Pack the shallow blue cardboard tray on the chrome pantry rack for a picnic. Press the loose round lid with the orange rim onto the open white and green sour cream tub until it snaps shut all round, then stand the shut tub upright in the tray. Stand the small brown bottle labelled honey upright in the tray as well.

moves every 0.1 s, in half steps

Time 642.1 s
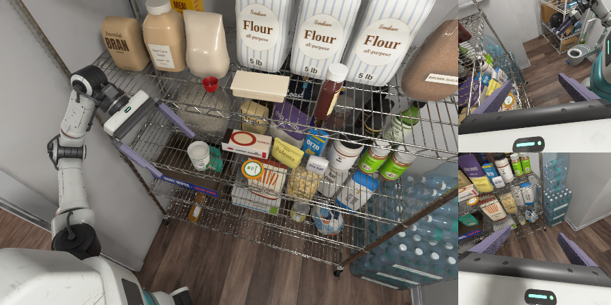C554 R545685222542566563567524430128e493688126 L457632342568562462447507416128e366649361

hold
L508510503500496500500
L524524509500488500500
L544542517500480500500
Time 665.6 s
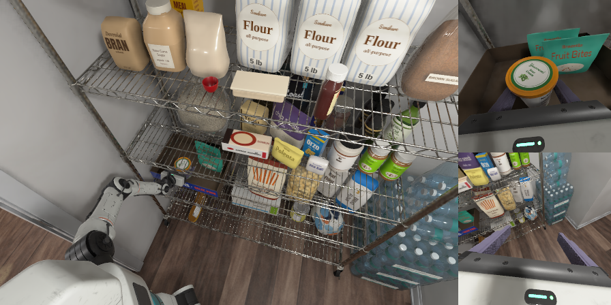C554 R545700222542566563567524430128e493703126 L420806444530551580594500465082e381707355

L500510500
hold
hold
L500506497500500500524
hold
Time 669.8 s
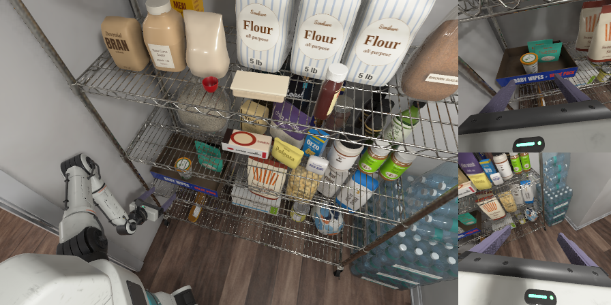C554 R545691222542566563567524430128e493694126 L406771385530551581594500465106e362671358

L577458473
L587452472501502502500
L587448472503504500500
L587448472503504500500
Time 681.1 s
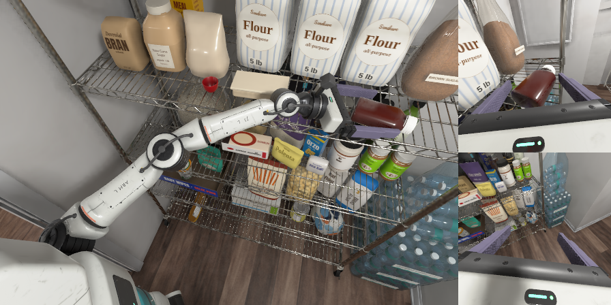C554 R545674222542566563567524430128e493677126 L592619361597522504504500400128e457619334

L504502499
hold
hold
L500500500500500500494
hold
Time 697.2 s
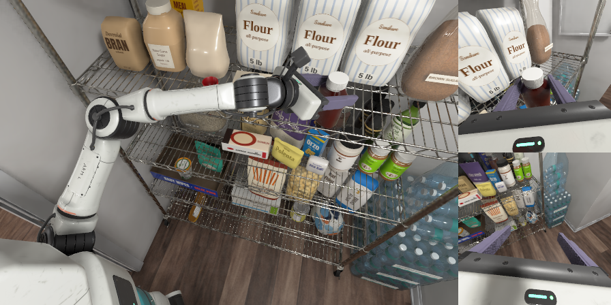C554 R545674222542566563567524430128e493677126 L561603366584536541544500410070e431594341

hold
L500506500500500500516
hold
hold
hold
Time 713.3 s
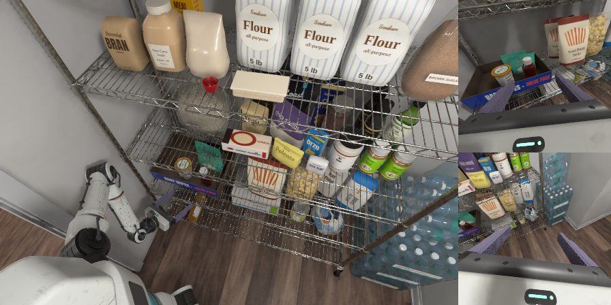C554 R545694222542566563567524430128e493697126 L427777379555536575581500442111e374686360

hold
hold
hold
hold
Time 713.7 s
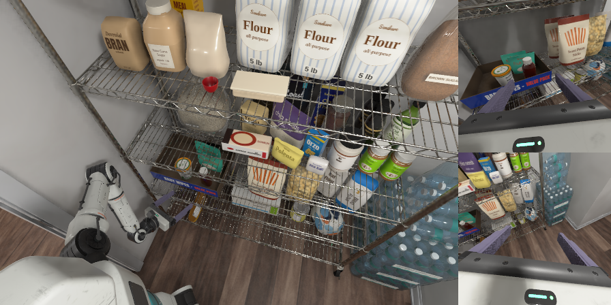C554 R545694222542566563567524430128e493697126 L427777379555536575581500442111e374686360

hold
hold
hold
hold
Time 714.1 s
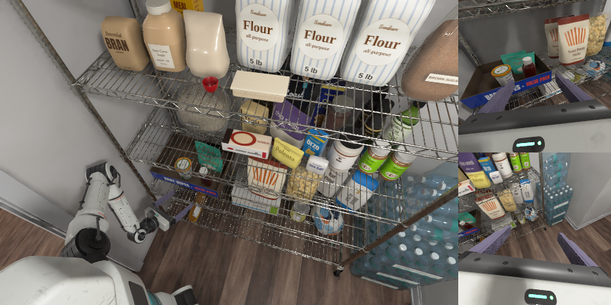C554 R545694222542566563567524430128e493697126 L427777379555536575581499442111e374686360

done
